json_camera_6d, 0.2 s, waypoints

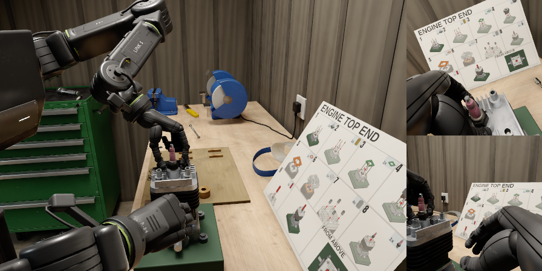R -63 130 477, -2 31 95, 85 -49 18, 11, tips 13 27 105, 18 51 105, 3 51 105, -10 52 102, -23 53 92. L -62 55 603, 15 99 3, -96 15 -22, 16, tips 13 -19 105, 13 -59 105, 6 -36 62, -9 -34 55, -18 -33 50. Base. Camera 462, -4 -94 -35
{"right": {"position": [-0.063, 0.130, 0.477], "rotation": [-0.520, -0.815, 0.257, 0.854, -0.488, 0.179], "gripper": 0.011, "thumb": [0.013, 0.027, 0.105], "index": [0.018, 0.051, 0.105], "middle": [0.003, 0.051, 0.105], "ring": [-0.010, 0.052, 0.102], "little": [-0.023, 0.053, 0.092]}, "left": {"position": [-0.062, 0.055, 0.603], "rotation": [0.219, -0.008, -0.976, -0.964, 0.150, -0.218], "gripper": 0.016, "thumb": [0.013, -0.019, 0.105], "index": [0.013, -0.059, 0.105], "middle": [0.006, -0.036, 0.062], "ring": [-0.009, -0.034, 0.055], "little": [-0.018, -0.033, 0.050]}, "base": [0.000, 0.000, 0.000]}

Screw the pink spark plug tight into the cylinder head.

{"right": {"position": [-0.063, 0.130, 0.476], "rotation": [-0.520, -0.815, 0.257, 0.854, -0.488, 0.179], "gripper": 0.011, "thumb": [0.013, 0.027, 0.105], "index": [0.018, 0.051, 0.106], "middle": [0.003, 0.051, 0.105], "ring": [-0.010, 0.051, 0.102], "little": [-0.023, 0.054, 0.092]}, "left": {"position": [-0.062, 0.055, 0.602], "rotation": [0.219, -0.004, -0.976, -0.965, 0.149, -0.217], "gripper": 0.012, "thumb": [0.013, -0.023, 0.105], "index": [0.013, -0.056, 0.105], "middle": [0.006, -0.036, 0.062], "ring": [-0.009, -0.034, 0.056], "little": [-0.017, -0.032, 0.051]}, "base": [0.000, 0.000, 0.000]}
